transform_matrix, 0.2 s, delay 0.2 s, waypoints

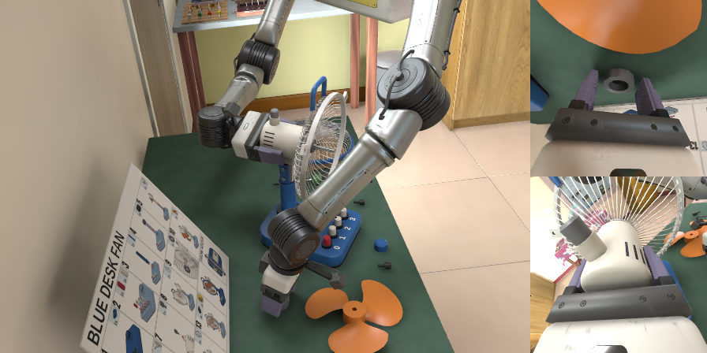R 446 216 238, -51 86 -6, 82 46 -34, 69. L 600 386 21, 13 -21 -97, 86 50 0, 59. Base. Camera 983 1041 812, -42 -72 -55, -83 55 -9
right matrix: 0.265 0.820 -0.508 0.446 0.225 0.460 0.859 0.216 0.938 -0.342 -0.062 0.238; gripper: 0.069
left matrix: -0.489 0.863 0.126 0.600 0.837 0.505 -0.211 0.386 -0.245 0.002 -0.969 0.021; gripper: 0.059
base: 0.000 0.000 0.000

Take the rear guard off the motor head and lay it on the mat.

right matrix: 0.259 0.823 -0.505 0.446 0.235 0.454 0.859 0.216 0.937 -0.341 -0.076 0.238; gripper: 0.059
left matrix: -0.466 0.872 0.151 0.597 0.821 0.490 -0.292 0.388 -0.329 -0.012 -0.944 0.048; gripper: 0.032
